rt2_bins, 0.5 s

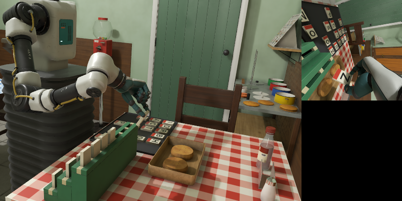R 554 -150 198, 65 11 -75, -13 99 3, 20, tips 16 22 124, 15 68 125, 7 45 63, -10 42 56, -22 42 51. Base. Camera 916 -933 498, -38 88 -29, 90 42 7

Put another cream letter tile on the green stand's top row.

0 82 69 139 121 76 129 242 128 131 127 128 125 127 128 128 128 128 129 127 128 128 128 128 128 128
